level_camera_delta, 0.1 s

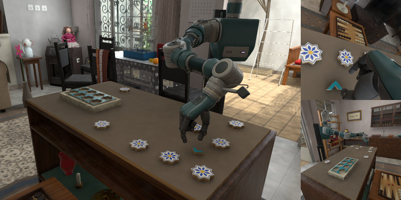R 140 344 629, 0 100 1, -95 0 -31, 22, tips 15 21 125, 15 73 126, 6 43 74, -10 40 66, -21 39 60. Base. Camera 1229, 1 33 94, 100 -3 0

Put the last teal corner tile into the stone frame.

R506514492499499500501t500500500i500500500m500501499r500500499l500500500 B500500500
